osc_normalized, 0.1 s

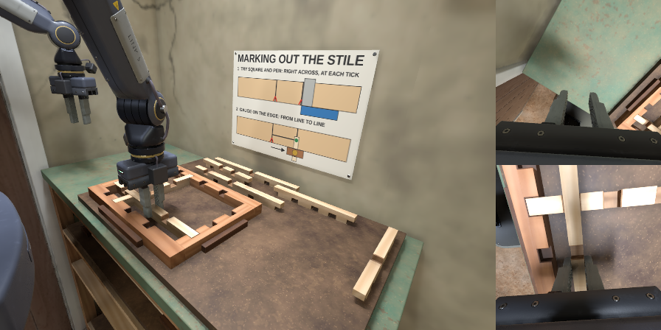R 387 -96 38, 0 -1 -100, 100 0 0, 18. L 391 299 175, 0 0 -100, 51 -86 0, 32. Base. Camera 148 -560 341, 72 60 -36, 65 -76 5

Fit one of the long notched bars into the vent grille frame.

[0.000, 0.000, 0.000, -0.004, 0.002, 0.000, 1.00, 0.000, 0.000, 0.000, 0.000, 0.000, 0.000, 0.42, 0.000, 0.000, 0.000]
